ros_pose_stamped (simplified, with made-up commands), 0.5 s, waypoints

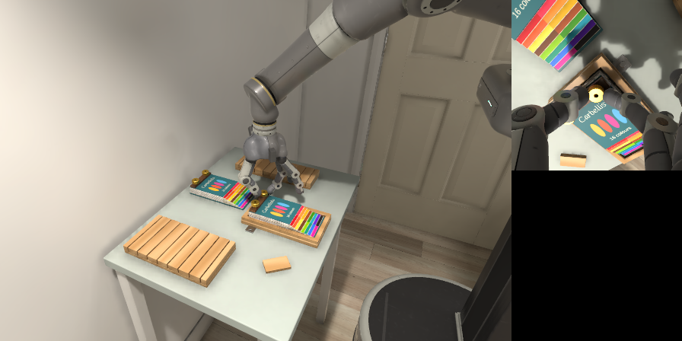R 632 162 68, 0 0 -100, -76 -65 0, 16, tips 0 -21 175, 30 94 176, 0 18 178, -30 94 176. Base. Camera 369 869 599, 32 -79 -53, -93 -37 -1
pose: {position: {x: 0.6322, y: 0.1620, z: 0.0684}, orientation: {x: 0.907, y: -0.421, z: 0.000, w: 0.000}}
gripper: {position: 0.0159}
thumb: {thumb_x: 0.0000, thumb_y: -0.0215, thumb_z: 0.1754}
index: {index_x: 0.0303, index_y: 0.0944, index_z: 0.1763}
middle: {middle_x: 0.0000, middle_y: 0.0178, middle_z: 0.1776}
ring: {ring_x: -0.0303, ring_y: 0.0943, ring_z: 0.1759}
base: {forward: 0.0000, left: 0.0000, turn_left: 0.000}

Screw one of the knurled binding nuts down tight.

pose: {position: {x: 0.6320, y: 0.1633, z: 0.0686}, orientation: {x: 0.562, y: -0.827, z: 0.000, w: 0.001}}
gripper: {position: 0.0013}
thumb: {thumb_x: 0.0000, thumb_y: -0.0151, thumb_z: 0.1725}
index: {index_x: 0.0303, index_y: 0.0944, index_z: 0.1762}
middle: {middle_x: 0.0000, middle_y: 0.0061, middle_z: 0.1732}
ring: {ring_x: -0.0303, ring_y: 0.0943, ring_z: 0.1758}
